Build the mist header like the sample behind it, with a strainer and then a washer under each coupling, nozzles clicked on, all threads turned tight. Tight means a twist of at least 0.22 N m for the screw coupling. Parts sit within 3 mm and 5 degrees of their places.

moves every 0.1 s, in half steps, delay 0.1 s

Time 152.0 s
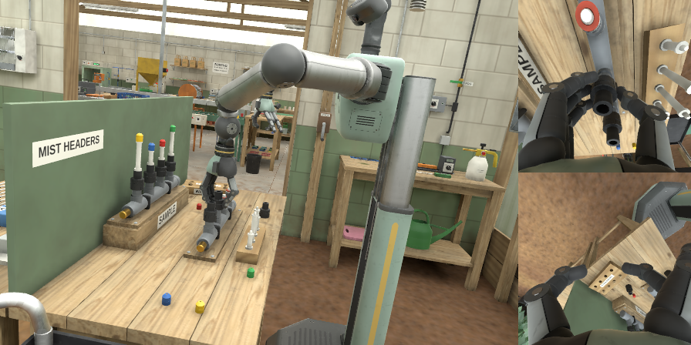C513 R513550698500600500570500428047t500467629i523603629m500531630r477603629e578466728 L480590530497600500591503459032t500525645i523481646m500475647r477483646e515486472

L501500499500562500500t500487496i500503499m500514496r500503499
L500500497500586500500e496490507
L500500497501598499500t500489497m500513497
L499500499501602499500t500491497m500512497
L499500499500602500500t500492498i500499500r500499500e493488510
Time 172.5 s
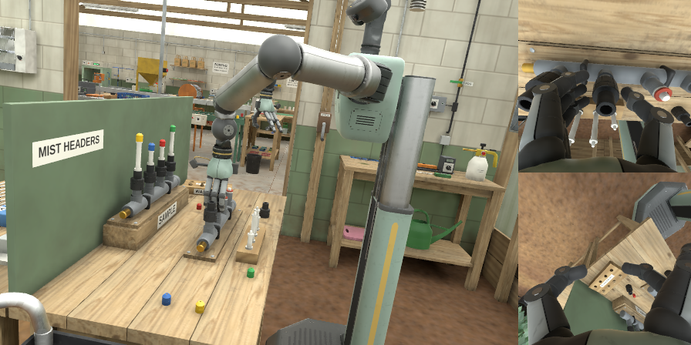C513 R513550698500600500570500428047t500467629i523603629m500531630r477603629e578466728 L479592529500600500493500600050t500534645i523469647m500466647r477469647e513483475

L503498500499396501500t500499500m500503500
L503500500499396501500
L503500500500396500500
Re496498499 L501498499500396500500e500510500
L501498499500396500500
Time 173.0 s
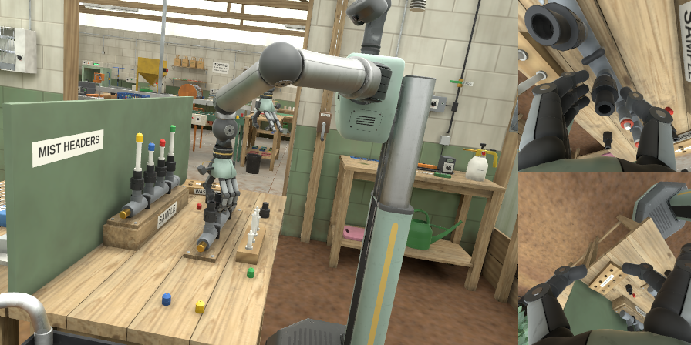C513 R513550698500600500570500428047t500467629i523603629m500531630r477603629e578466728 L480592530500600500413500550047t500533645i523469647m500468647r477469647e514486474

L503498500500396500500
L503500500500394500500
L501498501500396500500e497508503
L501498501500398500500
L500498500500396500500
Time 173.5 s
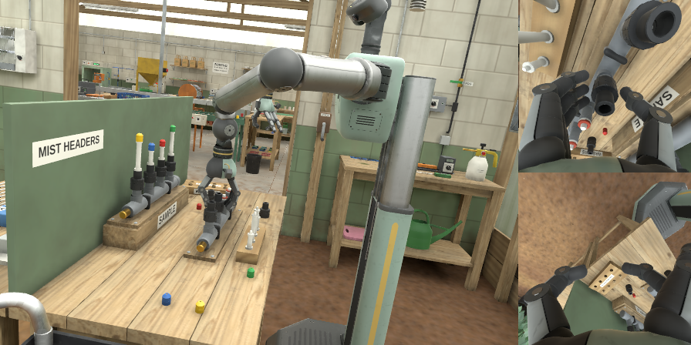C513 R513550698500600500570500428047t500467629i523603629m500531630r477603629e578466728 L479592530500600500410500456047t500533645i523469647m500468647r477469647e514489473

L501500499500394500500
L501500499500396500500
L501498499500398500500e499504501
L501498499500396500500
L501498501500396500500
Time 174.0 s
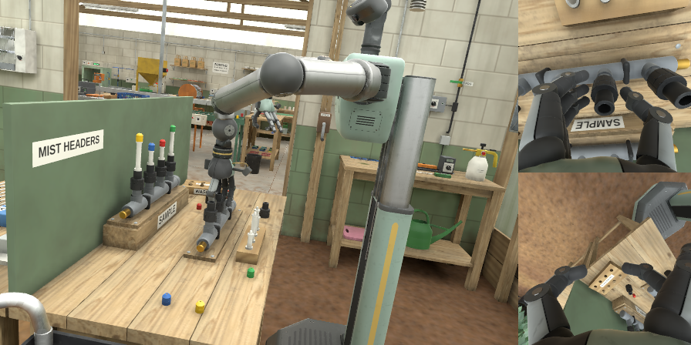C513 R513550698500600500570500428047t500467629i523603629m500531630r477603629e578467728 L479592530500600500487500401047t500533645i523469647m500468647r477469647e515492472

L503498500500396500500
L501498499500394500500e499502501
L500500497500396500500e496488504
L500498500500396500500
L501498499500396500500
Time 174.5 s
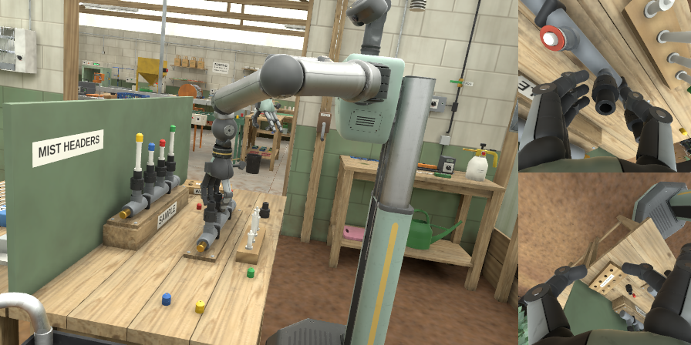C513 R513550698500600500570500428047t500467629i523603629m500531630r477603629e578466728 L479592530500600500575500434047t500533645i523469647m500468647r477469647e515493473

L503500497500396500500
L501498499500396500500e500504500
L501500499500402500500
L501498499500440500500
L503498497500480500500
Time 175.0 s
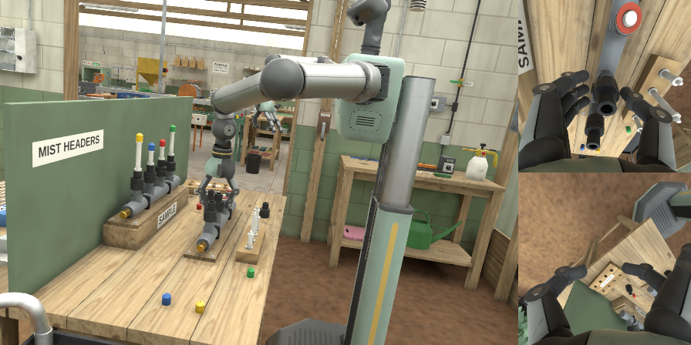C513 R513550698500600500570500428047t500467629i523603629m500531630r477603629e578467728 L479592530500600500599500512047t500533645i523469647m500468647r477469647e515495472

L501498499500496500500
hold
hold
L503500500500504500500t500498500i500502500m500503500r500502500
L506500500500510500500t500495500i500506500m500506500r500505500
